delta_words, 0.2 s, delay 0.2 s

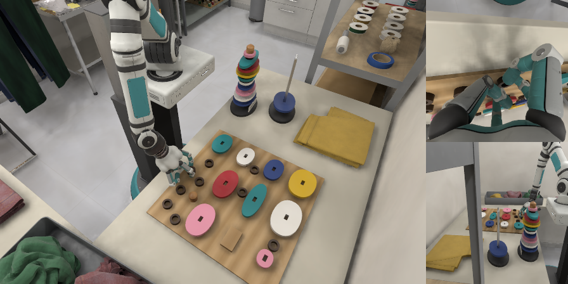R -120 829 560, 40 91 6, 91 -40 13, 55, tips 0 28 100, 26 -8 108, 25 32 149, -24 30 148, -26 -8 108. Base. Camera 842, 0 76 65, 100 0 0

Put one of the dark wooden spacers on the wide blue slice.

R left 1 up 19 tipleft 1 close 19t500500500i499500501m494493498r506494498l501501500
